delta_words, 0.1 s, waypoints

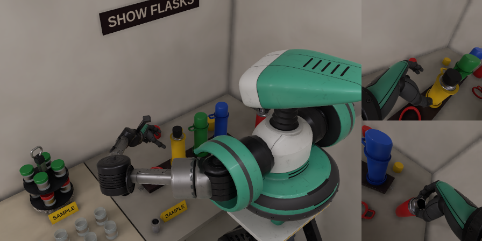R 350 933 1330, 1 100 0, -49 0 87, 29, tips 15 24 125, 24 67 126, 6 69 126, -10 40 66, -21 39 60. L -120 946 1142, 68 71 21, 30 0 -96, 80, tips 15 1 124, 24 -94 126, 6 -94 126, -10 -40 66, -22 -39 59. Base. Camera 1116, -2 60 80, 100 3 0

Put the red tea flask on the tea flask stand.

R down 1 tipaway 0 close 17t502522494i499490497m500489496r500500497l500500497 L near 1 open 1t500499501i500500500m500500500r500500500l500500498 B500500500
